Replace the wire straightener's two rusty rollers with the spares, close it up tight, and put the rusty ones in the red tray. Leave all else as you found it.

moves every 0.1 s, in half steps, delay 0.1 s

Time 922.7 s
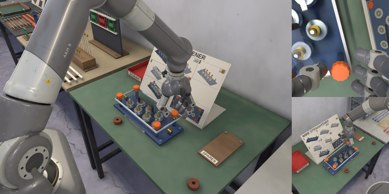C537 R522658435500600500583500556040t500467676i530530678m500530678r470531678e464524387

R500498500500386500500
R498500500500384500500
R502502500500386500500
R502500500500386502500
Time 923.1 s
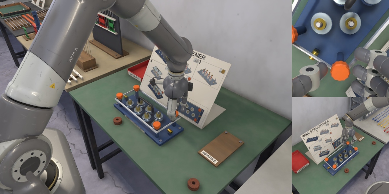C537 R522657435500600500509500600040t500467676i530530678m500530678r470531678e470523381

R500500500500386502500
R500500498500386500500
R498500500500388500500
R498500500500390500500
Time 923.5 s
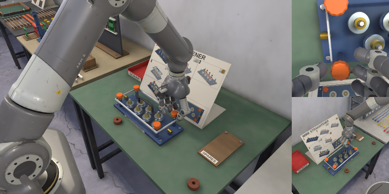C537 R522657435500600500429500570040t500467676i530530678m500530678r470531678e477524375

R500500500500392500500e522504480
R502500500500392500500
R500500500500392500500
R500500500500392500500
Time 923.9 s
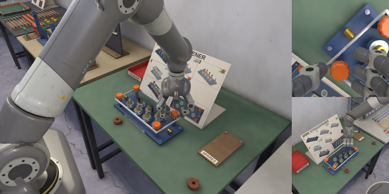C537 R522657435500600500400500494040t500467676i530530678m500530678r470531678e482525370

R500500500500424500500
R500500500500470502500
hold
R500498500500500500500
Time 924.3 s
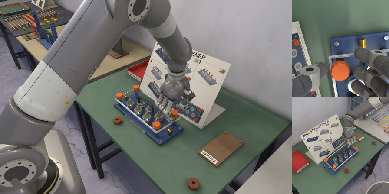C537 R522657435500600500413500451040t500467676i530530678m500530678r470531678e485526368

Rt500502500i500499500m500499500r500499500
Rt500510500i500491500m500490500r500490500
Rt500512500i500489500m500488500r500488500
Rt500502499i500499500m500499500r500499500
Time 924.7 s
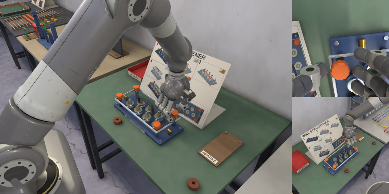C537 R522657435500600500413500451031t500471676i530526678m500526678r470526678e485526368

Rt500505498i500500499m500498499r500500499
Rt500509496i500499499m500496498r500499499
R500500500500502500500t500512496i500496499m500494498r500496499
R500500500500522500500i500496499m500494498r500496499
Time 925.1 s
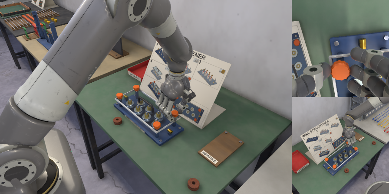C537 R522657435500600500413500451027t500474675i530523677m500525678r470523677e485526368

R498500498500552500500i500497499m500493498r500497499
R498500498500582500500t500510497m500492498
R498500498500602500500
R496500498500610500500i500499500r500499500e467490528
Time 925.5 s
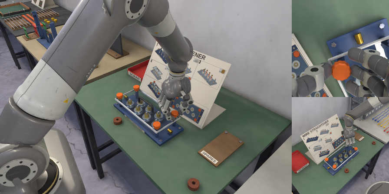C537 R523657435500600500400500495027t500475675i530520676m500525678r470520676e481525371

R496500500500614500500
R496498500500614500500
R498500500500614500500
R498500500500614500500i500499500m500491498r500499500
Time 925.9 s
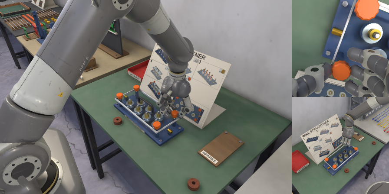C537 R522657434500600500431499572027t500475675i530519676m500526678r470519676e475524377

R498500502498612500500
R498500502498612500500
R498500502500614498500t500510497
R498500502500614498500
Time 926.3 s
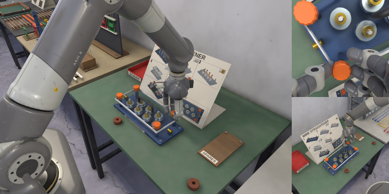C537 R522658434499600500510500600026t500476675i530518676m500526678r470518676e469523382

R500500502500612500500
R500500502500612500500e465508534
R500500502500614500500
R502500502500614500500
